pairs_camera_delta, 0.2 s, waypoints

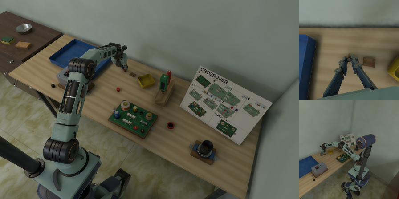R -190 -240 1396, 9 25 96, 98 16 -13, 15. Base. Camera 1010, 1 -60 -80

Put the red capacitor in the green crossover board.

position x=+0 y=-10 z=-14 grip=-15
